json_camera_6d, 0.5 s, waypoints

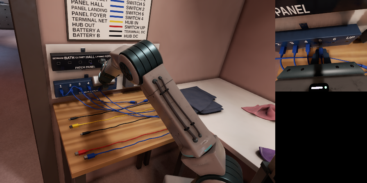R -217 -23 983, -42 33 85, 87 -14 48, 14. Base. Camera 555, 11 -89 -45
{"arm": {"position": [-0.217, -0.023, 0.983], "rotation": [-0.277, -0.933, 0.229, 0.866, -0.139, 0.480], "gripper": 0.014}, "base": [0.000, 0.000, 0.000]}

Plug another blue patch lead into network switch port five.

{"arm": {"position": [-0.224, -0.028, 0.994], "rotation": [-0.279, -0.933, 0.227, 0.866, -0.142, 0.479], "gripper": 0.000}, "base": [0.000, 0.000, 0.000]}
